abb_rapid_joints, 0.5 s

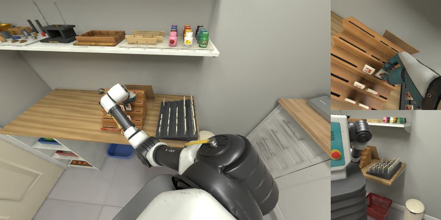R joints 38 -5 79 -30 -84 49, 616 -262 177, 14 5 -99, 64 -76 5, 2, tips 15 38 124, 24 54 126, 6 55 125, -10 43 56, -22 41 51. Torso joints 441. Base. Head -45 46. Camera 50 -60 686, 49 -49 -72, -70 -71 0
MoveAbsJ [37.6,-5.1,79.1,-30.1,-84.2,48.6], vmax, fine, tool0;
g_MoveTo 1.5;
Set_thumb [15.2,38.1,124.5];
Set_index [23.6,54.3,125.7];
Set_middle [5.8,55.0,125.1];
Set_ring [-9.9,42.8,55.8];
Set_little [-21.7,41.4,51.1];
Set_torso [441.4];
Set_base [0.0,0.0,0.0];
Set_head [-44.8,45.7];

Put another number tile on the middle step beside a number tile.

MoveAbsJ [38.1,-5.9,77.2,-32.5,-84.6,49.5], vmax, fine, tool0;
g_MoveTo 0.0;
Set_thumb [17.6,49.3,121.1];
Set_index [22.5,48.2,123.8];
Set_middle [6.2,50.8,123.0];
Set_ring [-10.0,43.0,55.5];
Set_little [-21.3,41.4,51.1];
Set_base [-0.1,0.0,0.0];
Set_head [-44.6,45.7];
